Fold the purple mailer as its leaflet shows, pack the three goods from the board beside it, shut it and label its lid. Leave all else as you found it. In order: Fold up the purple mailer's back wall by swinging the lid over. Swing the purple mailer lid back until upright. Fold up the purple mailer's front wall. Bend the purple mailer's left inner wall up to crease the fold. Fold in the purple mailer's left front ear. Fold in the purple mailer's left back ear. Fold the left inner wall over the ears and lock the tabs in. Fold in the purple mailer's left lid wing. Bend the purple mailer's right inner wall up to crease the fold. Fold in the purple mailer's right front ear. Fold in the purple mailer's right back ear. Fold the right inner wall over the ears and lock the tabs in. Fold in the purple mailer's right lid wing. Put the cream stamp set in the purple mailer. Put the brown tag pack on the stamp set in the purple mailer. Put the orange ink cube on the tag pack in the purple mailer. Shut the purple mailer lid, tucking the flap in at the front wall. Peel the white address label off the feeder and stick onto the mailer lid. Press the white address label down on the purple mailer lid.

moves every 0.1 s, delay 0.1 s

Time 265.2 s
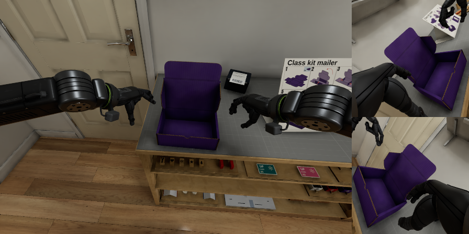C546 R554584330484597519460476588039t512513605i520565605m506566605r491534555l482533550e630546255 L479584337520597515442524422081t513511603i520412605m505410605r491466556l482468550e389547279 E506546

hold
B500498500
B500494500
B500489500
B500484501
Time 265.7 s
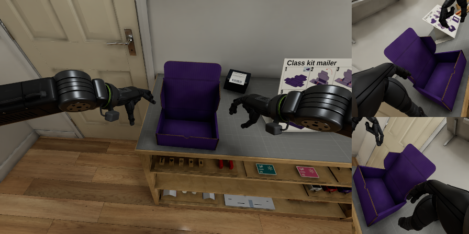C546 R554584330485597519460476588039t512513605i520565605m506566605r491534555l482533550e631546255 L479584337520597515442524422081t513511603i520412605m505410605r491466555l482468550e389547279 E506546

R502500499 B501479501
B501474501
B501469500
B500464501
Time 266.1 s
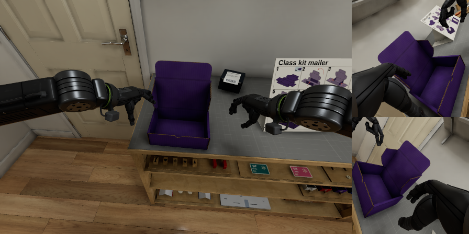C546 R554584330484597519460476588039t512513605i520565605m506566605r491534555l482533550e629546255 L479584337520597515442524422081t513511603i520412605m505410605r491466555l482468550e388547279 E506546

B501459501
B501455501
B501451501
R501500499499500500500 B501447501
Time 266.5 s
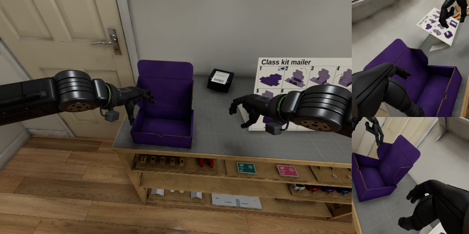C546 R554584330484597519460476588039t512513605i520565605m506566605r491534555l482533550e628546255 L479584337520597515442524422081t513511603i520412605m505410605r491466556l482468550e387547280 E506546

B501444501
B501440501
B501437502
B502434502
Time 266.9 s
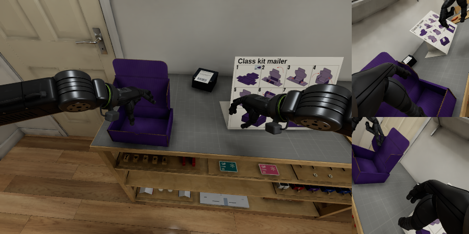C546 R554584330485597518460477589039t512513605i520565605m506566605r491534555l482533550e628546255 L479584337520597515442524422081t513511603i520412605m505410605r491466555l482468550e386547280 E506546

B502432502
B502429502
B501427502
R501499499 B501426501
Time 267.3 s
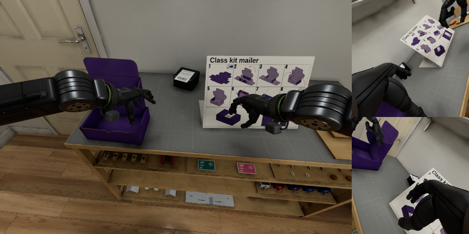C546 R554584330485597518460477589039t512513605i520565605m506566605r491534555l482533550e627546255 L479584337520597515442524422081t513511603i520412605m505410605r491466556l482468550e385547279 E506546

B501425501
B502424502
B502423502
B502423502
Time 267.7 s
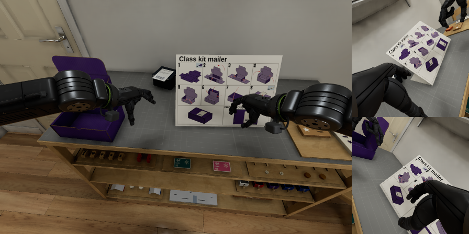C546 R554584330484597518460477589039t512513605i520565605m506566605r491534555l482533550e627546255 L479584337520597515442524422081t513511603i520412605m505410605r491466555l482468550e385547280 E506546

B502423502
B502424502
B501425502
B501426502
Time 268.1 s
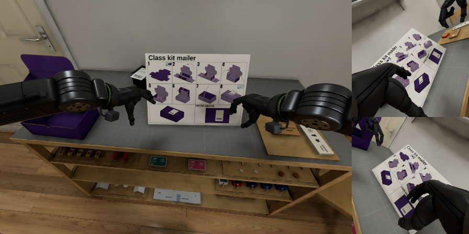C546 R554584330484597518460477589039t512513605i520565605m506566605r491534555l482533550e626546255 L479584337520597515442524422081t513511603i520412605m505410605r491466556l482468550e385547280 E506546

B501427502
B502429501
B502431501
B502434501
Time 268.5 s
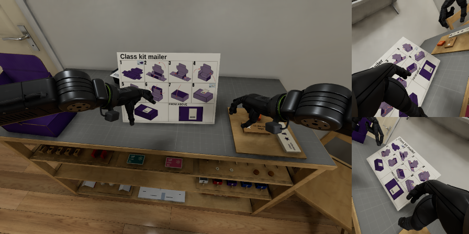C546 R554584330484597518460477589039t512513605i520565605m506566605r491534555l482533550e627546256 L479584337520597515442524422081t513511603i520412605m505410605r491466555l482468550e385547280 E506546

B501436502
B501440502
B501443502
B501447501
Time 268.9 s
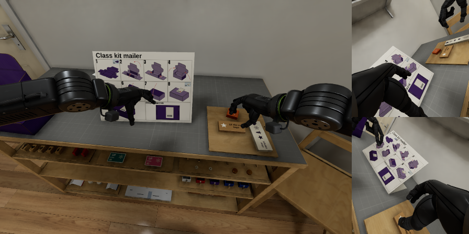C546 R554584330484597518460477589039t512513605i520565605m506566605r491534555l482533550e627546255 L479584337520597515442524422081t513511603i520412605m505410605r491466555l482468550e385547280 E506546

B501451501
B501455501
B501459501
B501463501
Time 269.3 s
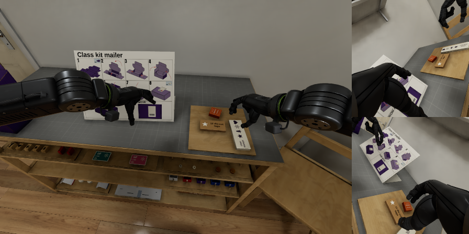C546 R554584330484597518460477589039t512513605i520565605m506566605r491534555l482533550e628546255 L479584337520597515442524422081t513511603i520412605m505410605r491466556l482468550e386547279 E506546

B501468501
B500473501
B500478500
B500483500
